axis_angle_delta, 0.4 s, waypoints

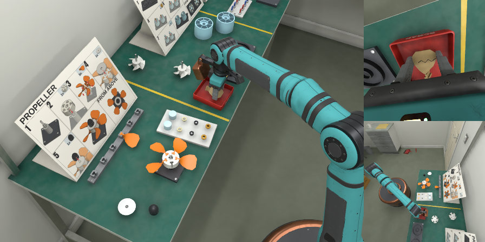R 700 -379 831, 0 0 -100, -2 100 0, 51. Camera 395 512 1920, 27 -52 -81, -87 -49 2

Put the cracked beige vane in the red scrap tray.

position: 0.0 0.0 -0.6; gripper: 4.1
